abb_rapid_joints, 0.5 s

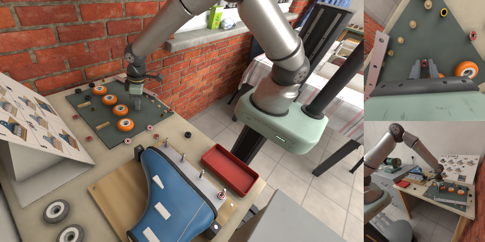R joints 30 49 -24 97 28 41 -26, 416 -398 27, 0 0 -100, 66 75 0, 20. Torso joints 526. Base. Camera 761 102 526, -59 -43 -69, -69 71 14
MoveAbsJ [29.7,48.6,-23.6,96.7,27.5,40.8,-26.3], vmax, fine, tool0;
g_MoveTo 20.5;
Set_torso [525.8];
Set_base [0.0,0.0,0.0];

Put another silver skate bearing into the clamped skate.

MoveAbsJ [19.3,38.2,-28.7,104.5,25.6,43.8,-18.7], vmax, fine, tool0;
g_MoveTo 0.4;
Set_base [0.0,0.2,0.0];
